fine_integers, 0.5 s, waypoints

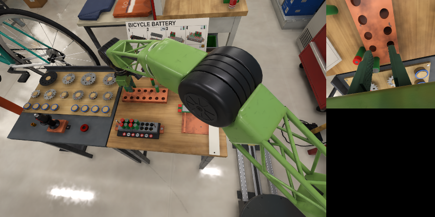R 1110 69 80, -1 0 -100, -64 77 0, 30. Camera 595 225 727, 41 -25 -88, -69 -71 -12
110978,6886,7961,10676,-29475,-41,2993

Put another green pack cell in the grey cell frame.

116430,3428,7552,10696,-29541,31,2992
